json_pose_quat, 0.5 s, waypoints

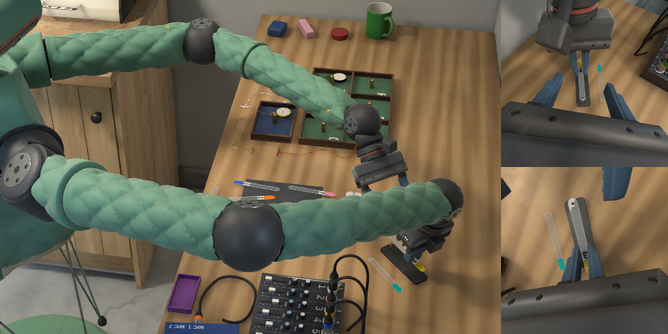R 780 -602 49, -1 25 -97, 100 5 1, 12. L 771 -531 128, -2 -75 -66, -97 18 -18, 69. Camera -141 -1602 1353, 36 69 -63, 89 -46 0
{"right": {"position": [0.780, -0.602, 0.049], "rotation": [0.090, -0.683, -0.720, -0.090], "gripper": 0.012}, "left": {"position": [0.771, -0.531, 0.128], "rotation": [0.260, 0.555, -0.722, 0.323], "gripper": 0.069}}

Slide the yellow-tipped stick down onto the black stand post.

{"right": {"position": [0.780, -0.601, 0.045], "gripper": 0.000}}
